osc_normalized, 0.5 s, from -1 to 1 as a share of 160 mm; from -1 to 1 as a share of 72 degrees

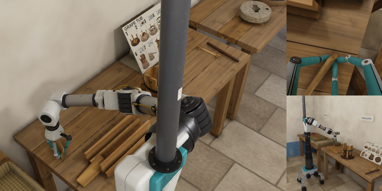R 625 -72 29, 0 0 -100, 30 95 0, 9, tips 0 -17 198, 5 6 196, -5 5 196. Base. Camera -342 459 1459, 45 -54 -71, -76 -65 0

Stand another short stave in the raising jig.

[0.041, -0.017, 0.151, 0.000, 0.000, 0.000, 0.89, 0.000, -0.043, 0.015, 0.067, 0.031, 0.029, -0.071, 0.032, 0.028, 0.000, 0.000, 0.000]
